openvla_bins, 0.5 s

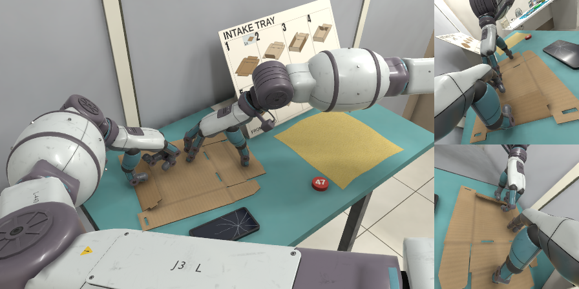R 1 35 1023, -2 75 67, -99 -11 10, 119, tips 23 -12 151, 30 130 154, 6 130 155. L -154 74 981, 10 72 68, -84 43 -33, 21, tips 24 -29 132, 25 -88 135, 8 -54 93. Base. Camera 710, -1 -76 -65

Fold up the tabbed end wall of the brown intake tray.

128 128 128 128 128 128 255 128 128 128 128 128 128 128 129 128 131 130 131 128 128 128 41 128 128 128 128 128 128 128 128 128 128 128 128
